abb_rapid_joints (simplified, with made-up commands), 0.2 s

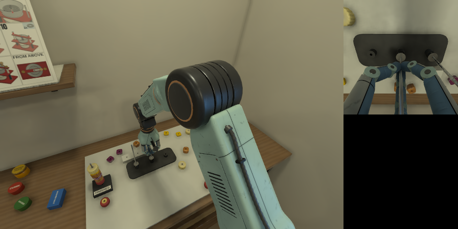R joints -7 29 98 -1 47 -53, 507 65 109, 0 0 -100, 49 87 0, 0, tips 0 -8 146, 7 4 147, -7 4 146. Torso joints 309. Base. Camera 48 172 694, 71 -35 -61, -44 -90 0
MoveAbsJ [-7.2,28.9,98.2,-0.7,47.4,-52.8], v10, fine, tool0;
g_MoveTo 0.1;
Set_thumb [0.0,-7.8,146.5];
Set_index [7.2,3.9,146.6];
Set_middle [-6.8,4.4,146.2];
Set_torso [308.7];
Set_base [0.0,0.0,0.0];

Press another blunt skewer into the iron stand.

MoveAbsJ [-7.2,29.1,98.1,-0.7,47.4,-52.8], v10, fine, tool0;
g_MoveTo 0.0;
Set_thumb [0.0,-7.4,146.1];
Set_index [6.3,3.3,146.2];
Set_middle [-5.7,3.8,145.8];
Set_base [-0.2,0.0,0.0];
